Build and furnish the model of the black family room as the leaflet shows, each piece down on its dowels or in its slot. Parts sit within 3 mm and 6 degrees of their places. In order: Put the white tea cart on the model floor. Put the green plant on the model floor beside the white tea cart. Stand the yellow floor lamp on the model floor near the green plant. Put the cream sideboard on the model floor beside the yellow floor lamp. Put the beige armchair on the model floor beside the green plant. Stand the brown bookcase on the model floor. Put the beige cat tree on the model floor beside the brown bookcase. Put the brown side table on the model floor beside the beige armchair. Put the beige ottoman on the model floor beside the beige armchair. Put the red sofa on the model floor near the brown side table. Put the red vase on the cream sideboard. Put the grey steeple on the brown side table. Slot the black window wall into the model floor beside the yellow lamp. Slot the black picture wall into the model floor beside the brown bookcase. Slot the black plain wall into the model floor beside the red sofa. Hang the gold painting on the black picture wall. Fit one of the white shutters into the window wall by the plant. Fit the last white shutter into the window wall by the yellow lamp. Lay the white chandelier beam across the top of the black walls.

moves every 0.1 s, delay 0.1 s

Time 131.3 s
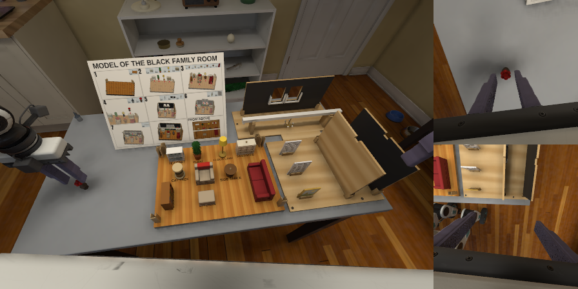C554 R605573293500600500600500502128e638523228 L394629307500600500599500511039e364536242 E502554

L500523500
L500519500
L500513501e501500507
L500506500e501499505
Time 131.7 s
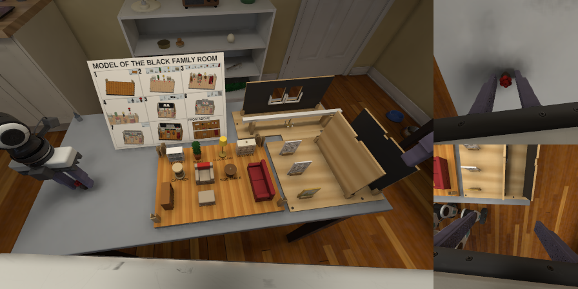C554 R605572293500600500600500503128e638523228 L394639307500600500599500511039e366537246 E502554

L500501500e500499501
hold
L500500500500500500481
L500500500
hold
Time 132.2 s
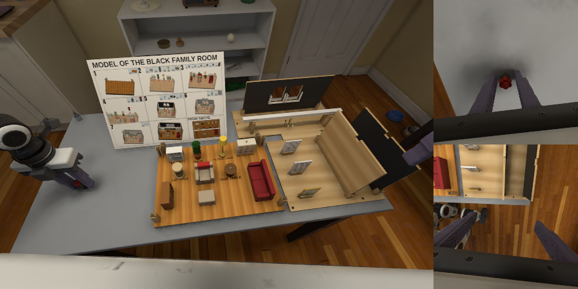C554 R605572293500600500600500502128e638522228 L394639307499600500599501511039e366537247 E502554

hold
hold
hold
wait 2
L501487500
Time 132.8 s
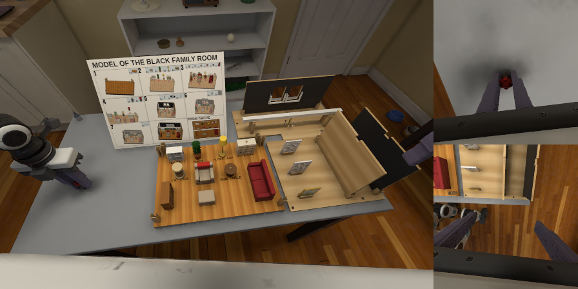C554 R605572293500600500600500502128e638522228 L394639307499600500599501511023e366537247 E502554

L503474501
L511470503
L520474505
L531478508
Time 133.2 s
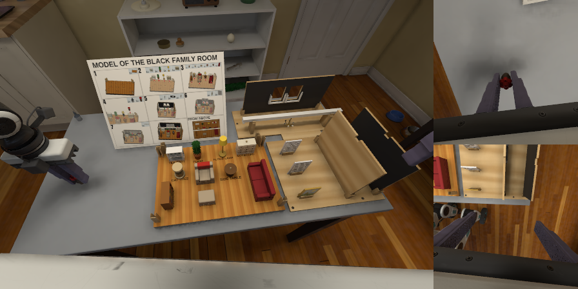C554 R605572293500600500600500502128e638522228 L397628308499600501599500512023e365536245 E502554

L541482510
L550484512
L555485514e517492540
L557486514e521491543
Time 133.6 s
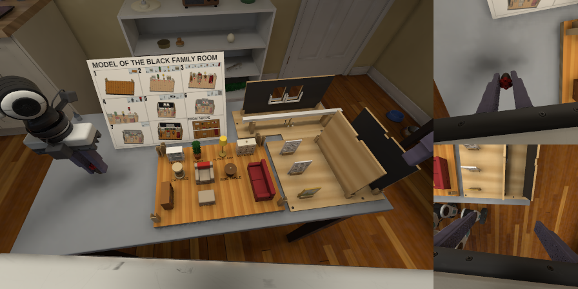C554 R605572293500600500600500502128e638522228 L419620314499600500599501511023e371533260 E502554

L558485514e525492543
L558485514e529493542
L558485514e534491541
L557486514
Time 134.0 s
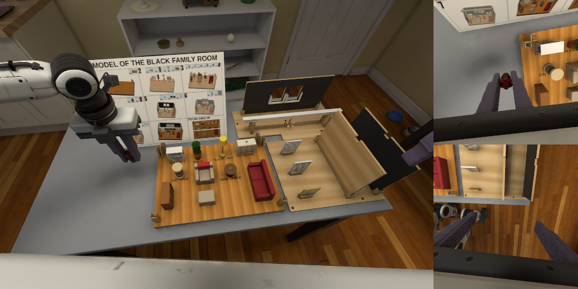C554 R605572293500600500600500502128e638522228 L442614319499600500599501512023e380530275 E502554

L557485514
L558485514
L558485514e547493529
L557485514e550491525
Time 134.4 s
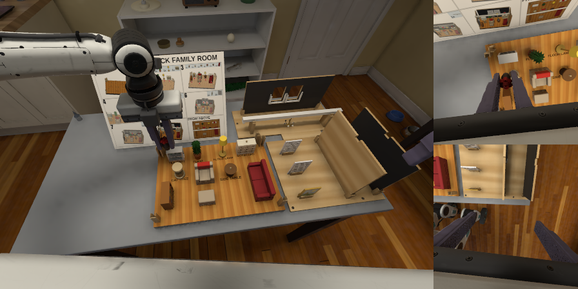C554 R605572293500600500600500502128e638522228 L470606326499600500599501512023e404527295 E502554

L558485515
L558485515
L557485514
L557485514
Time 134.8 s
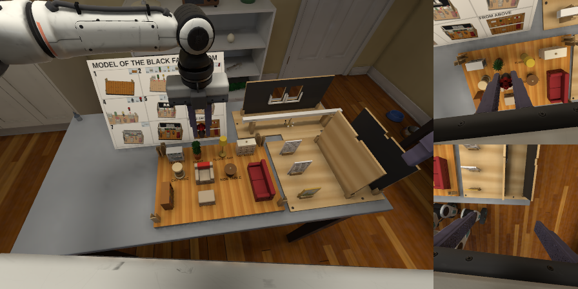C554 R605572293500600500600500502128e638522228 L496600333499600499599501512023e428525303 E502554

L557487514e559496503
L555493513e558499498
L549501513e554504494
L535516510
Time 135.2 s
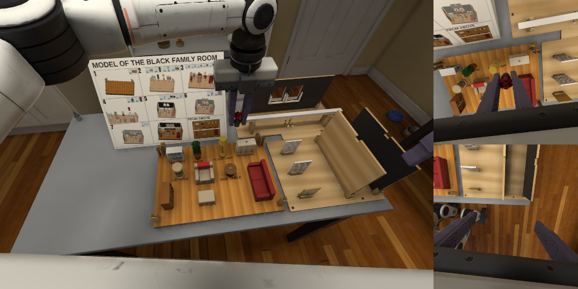C554 R605572293500600500600500502128e638522228 L520596339499600499599501512023e455525303 E502554

L520529506
L508534504
L501533502
L499530501
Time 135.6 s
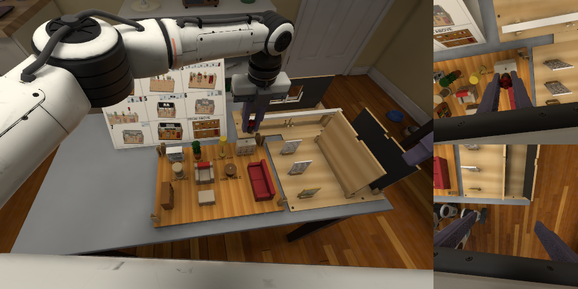C554 R605572293500600500600500503128e638522228 L525610340499600500599501512023e462533302 E502554

L500526500
L500515500
L500505500
hold
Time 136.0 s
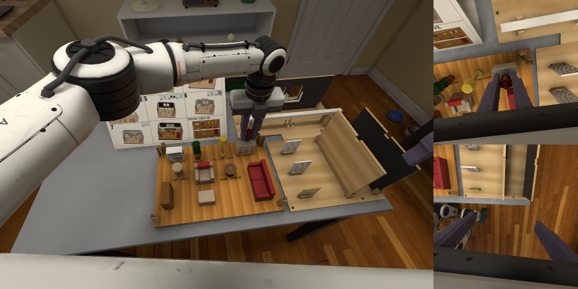C554 R605572293500600500600500502128e638522228 L525617340499600500599501511023e462538302 E502554

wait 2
L499501500
L498503500
L499505500
L500505500
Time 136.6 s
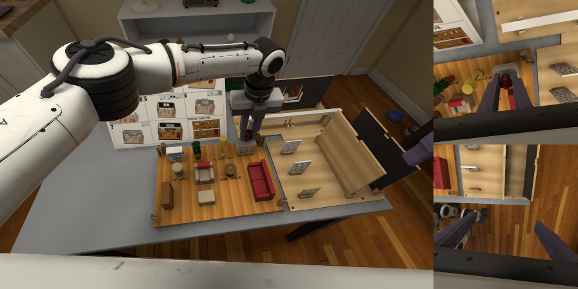C554 R605572293500600500600500502128e638522228 L525618340499600500599501511023e462538302 E502554

L500505500
L500504500
L500503500
hold
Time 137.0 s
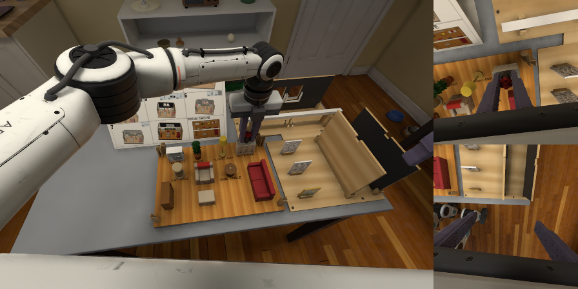C554 R605572293500600500600500502128e638522228 L525620340499600500599501511023e462539302 E502554

hold
L500501500500500500513
hold
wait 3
L500500500
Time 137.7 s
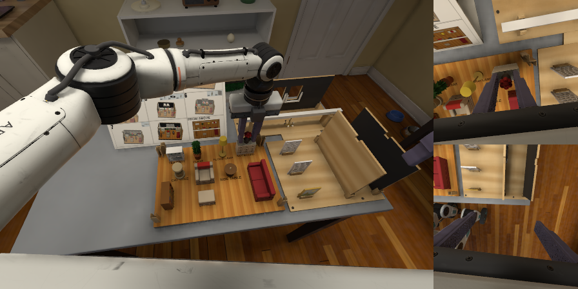C554 R605572293500600500600500502128e638522228 L525620340499600500599501511036e462539302 E502554

L500493500
L500481500e497486501
L500472500
L500468500
